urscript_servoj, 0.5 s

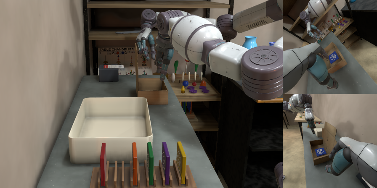R joints 70 44 -39 62 104 -88 -43, 761 -350 160, -32 29 -90, 53 85 9, 17, tips 21 32 153, 23 84 155, 8 54 93. L joints 75 34 -61 102 73 -67 -26, 691 -3 164, 16 3 -99, -17 98 1, 68, tips 21 2 153, 21 -118 155, 9 -54 93. Torso joints 527. Base. Camera 650 1313 504, 9 -94 -32, -100 -10 1
servoj([1.2251, 0.7635, -0.6783, 1.0822, 1.8089, -1.5439, -0.7589]) # right
rq_move(219) # right
set_thumb([0.021, 0.032, 0.153]) # right
set_index([0.023, 0.084, 0.155]) # right
set_middle([0.008, 0.054, 0.093]) # right
servoj([1.3039, 0.5984, -1.0569, 1.7782, 1.2740, -1.1754, -0.4506]) # left
rq_move(109) # left
set_thumb([0.021, 0.002, 0.153]) # left
set_index([0.021, -0.118, 0.155]) # left
set_middle([0.009, -0.054, 0.093]) # left
set_torso([0.527])
set_base([0.000, 0.000, 0.0000])

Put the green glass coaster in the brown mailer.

servoj([1.2274, 0.7650, -0.6775, 1.0859, 1.8089, -1.5447, -0.7565]) # right
set_thumb([0.021, 0.031, 0.153]) # right
set_index([0.022, 0.083, 0.155]) # right
set_middle([0.008, 0.054, 0.092]) # right
servoj([1.2771, 0.7706, -0.9857, 1.7423, 1.4954, -1.2161, -0.6461]) # left
set_thumb([0.021, 0.003, 0.153]) # left
set_index([0.021, -0.119, 0.155]) # left
set_torso([0.526])
set_base([0.000, 0.000, 0.0003])
